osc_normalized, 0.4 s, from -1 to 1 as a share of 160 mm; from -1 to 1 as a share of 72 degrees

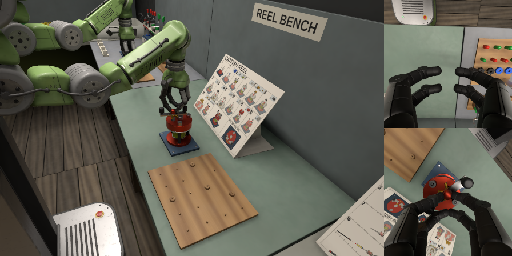R 510 -73 161, 0 0 -100, -67 74 0, 12, tips 18 -14 146, 18 14 146, -18 6 143, -18 -5 142. L 448 399 204, 0 0 -100, 0 100 0, 22, tips 18 19 130, 18 -19 131, -18 -19 131, -18 19 131. Base. Camera 229 -758 588, 38 73 -57, 90 -43 6

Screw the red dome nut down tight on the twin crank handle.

[0.027, -0.049, 0.000, 0.000, 0.001, -0.392, 1.00, 0.000, -0.014, 0.008, 0.000, 0.019, 0.014, 0.000, 0.027, 0.021, 0.000, -0.023, 0.011, 0.000, 0.000, 0.000, 0.000, 0.000, 0.000, 0.65, 0.000, 0.000, 0.000, 0.000, 0.000, 0.000, 0.000, 0.000, 0.000, 0.000, 0.000, 0.000, 0.000, 0.000, 0.000]
